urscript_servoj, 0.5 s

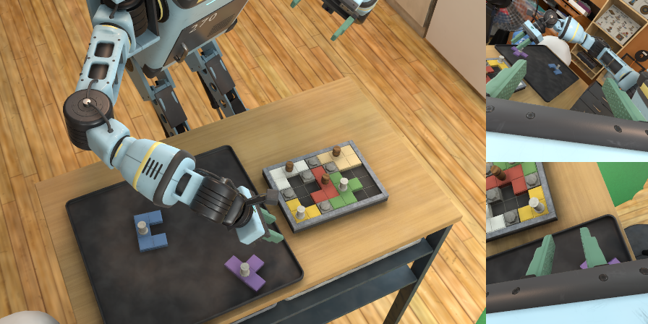R joints 118 54 -94 71 -59 61 -56, 647 -327 913, 27 54 -79, 89 -45 0, 38. L joints 67 31 -18 135 -91 58 12, 404 46 1125, 18 -98 -7, -91 -19 36, 110. Torso joints 380. Base. Camera 1064 -821 1984, -44 42 -79, 69 72 0
servoj([2.0592, 0.9386, -1.6486, 1.2411, -1.0218, 1.0587, -0.9693]) # right
rq_move(167) # right
servoj([1.1617, 0.5442, -0.3191, 2.3618, -1.5856, 1.0106, 0.2180]) # left
rq_move(0) # left
set_torso([0.380])
set_base([0.000, 0.000, 0.0000])

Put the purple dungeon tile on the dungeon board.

servoj([2.0795, 1.0681, -1.7009, 1.3330, -1.1736, 0.8832, -0.6320]) # right
rq_move(141) # right
set_base([0.000, 0.000, 0.0001])
